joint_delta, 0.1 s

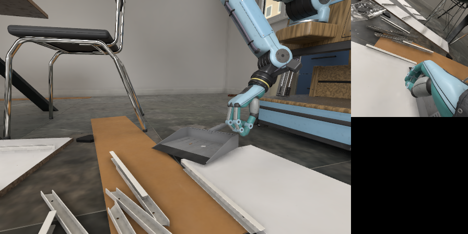R joints 0 75 26 129 22 -64 -10, 728 132 113, 0 16 -99, 100 -10 -1, 0, tips 16 49 120, 22 57 122, 5 55 113, -9 34 97, -21 38 94. Torso joints 112. Camera 1074 550 262, -30 -93 -21, -95 30 0

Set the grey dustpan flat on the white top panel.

R521494508519621459544500t503510496i499495498m500499499r500500499l501500500 T502
